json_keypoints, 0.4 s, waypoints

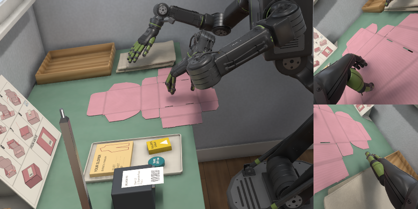R 521 -345 828, -2 0 -100, 83 55 -1, 28, tips 56 104 74, 27 142 99, 5 153 102, -17 145 97, -40 123 85. L 396 3 819, -1 0 -100, -99 15 1, 60, tips 15 -11 125, 21 -84 126, 4 -87 126, -12 -87 122, -27 -85 110. Base. Camera 416 1632 1598, 5 -89 -46, -99 1 -14
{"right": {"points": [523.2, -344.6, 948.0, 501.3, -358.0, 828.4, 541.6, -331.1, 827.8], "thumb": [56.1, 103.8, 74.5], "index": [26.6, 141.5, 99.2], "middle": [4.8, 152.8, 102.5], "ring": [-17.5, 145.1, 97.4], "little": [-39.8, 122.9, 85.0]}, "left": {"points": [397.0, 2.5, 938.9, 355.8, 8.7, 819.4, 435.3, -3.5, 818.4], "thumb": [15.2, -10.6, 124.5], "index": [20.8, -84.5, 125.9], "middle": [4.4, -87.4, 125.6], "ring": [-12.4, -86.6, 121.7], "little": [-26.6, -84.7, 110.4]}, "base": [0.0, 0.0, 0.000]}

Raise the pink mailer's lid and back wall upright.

{"right": {"points": [556.4, -364.0, 931.5, 543.9, -377.1, 810.4, 575.4, -339.5, 813.0], "thumb": [55.1, 103.8, 74.5], "index": [27.0, 143.1, 97.2], "middle": [4.8, 152.9, 102.3], "ring": [-17.4, 144.4, 97.1], "little": [-39.9, 123.4, 84.6]}, "left": {"points": [372.2, -44.6, 919.9, 345.7, -39.5, 796.0, 425.2, -56.1, 805.3], "thumb": [15.2, -8.6, 124.5], "index": [20.9, -85.1, 125.9], "middle": [4.4, -85.9, 125.6], "ring": [-12.5, -86.4, 121.7], "little": [-27.5, -88.5, 109.0]}, "base": [0.1, -0.1, 0.000]}
